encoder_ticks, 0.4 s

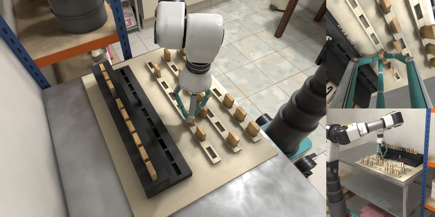R joints 108 35 -118 98 -83 68 121, 529 -101 889, 7 0 -100, -48 87 -3, 9, tips 0 -6 200, 17 10 200, -6 3 200. Torso joints 337. Base. Camera 749 209 1457, -23 -53 -81, -89 46 -5
3281,2449,707,3167,1099,2819,3419,9,0,-6,200,17,10,200,-6,3,200,337,0,0,2048

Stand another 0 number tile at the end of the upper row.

3336,2508,729,3130,1154,2889,3308,2,0,8,194,-3,-2,192,12,-6,191,337,0,0,2048
